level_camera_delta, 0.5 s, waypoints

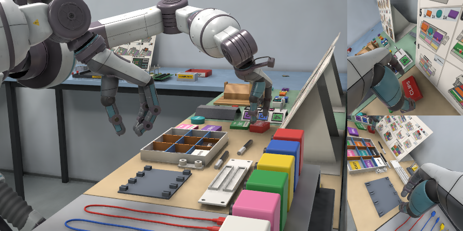R -96 251 964, 1 100 0, 97 -1 25, 16, tips 21 40 154, 30 76 154, 6 76 155. L 267 354 1475, 1 100 1, -52 2 -85, 51, tips 21 -9 153, 21 -107 155, 9 -54 93. Base. Camera 406, 0 23 97, 100 2 0

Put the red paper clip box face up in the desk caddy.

R500500500500500500501t500499500m500500500 L501527498500499501501t500501500i500501500m500500500 B500500500
